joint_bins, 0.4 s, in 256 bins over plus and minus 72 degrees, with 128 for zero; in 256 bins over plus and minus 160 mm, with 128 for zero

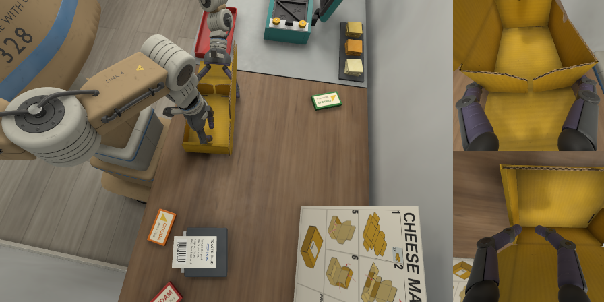R joints 82 -7 -96 59 -75 -15 57, 453 -25 98, 20 3 -98, -15 99 0, 22, tips 0 -20 146, 0 19 146. L joints 53 40 -92 69 -22 33 127, 414 150 24, 11 -84 -53, -99 -14 1, 126, tips 0 86 139, 0 -82 141. Torso joints 563. Base. Camera 584 -284 724, -10 32 -94, 97 25 -2

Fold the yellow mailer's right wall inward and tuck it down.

124 147 118 171 142 93 145 45 128 128 128 128 128 128 128 128 128 128 128 128 128 255 128 129 128 128 129 128 128 128 128 128
